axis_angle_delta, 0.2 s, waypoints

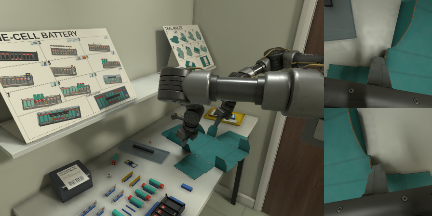R 588 -57 63, 33 15 -93, 5 -99 -14, 0. L 574 214 62, 35 -11 -93, 5 -99 13, 0. Base. Camera -9 839 613, 70 -59 -39, -64 -77 0

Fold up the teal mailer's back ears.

right position: -0.3 2.5 -0.4; rotation: 0.98 0.22 0.02 2.6; gripper: 0.0
left position: 0.1 -2.5 -0.4; rotation: -1.00 -0.03 0.00 3.0
